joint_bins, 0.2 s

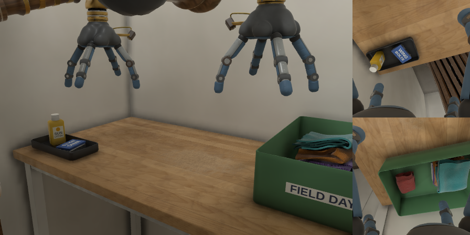R joints 18 -2 -9 111 0 -108 53, 519 -303 241, 3 0 -100, 49 -87 2, 195, tips 0 -110 179, 146 0 158, 0 110 179, -146 0 158. L joints -64 -11 49 113 8 -106 130, 477 187 219, 0 0 -100, 37 -93 0, 195, tips 0 110 178, 146 0 157, 0 -110 179, -146 0 158. Torso joints 696. Base. Camera -181 -481 339, 83 50 -25, 52 -86 0

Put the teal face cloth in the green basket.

126 122 127 134 127 128 119 255 128 128 128 128 128 128 128 128 128 128 128 128 128 127 125 130 129 128 131 255 128 128 128 128 128 128 128 128 128 128 128 128 128 128 128 128
